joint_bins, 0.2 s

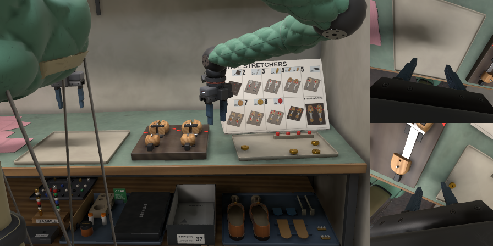R joints 59 44 -87 98 64 -74 -3, 728 -209 121, 0 0 -100, 86 -51 0, 47. L joints 46 60 -72 114 62 -79 70, 626 325 173, 0 0 -100, 30 -95 0, 70. Torso joints 945. Base. Camera -509 -623 507, 88 38 -29, 38 -92 -5

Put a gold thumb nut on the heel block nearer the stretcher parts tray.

133 134 122 119 136 137 54 87 128 128 128 128 128 128 128 162 128 128 128 128
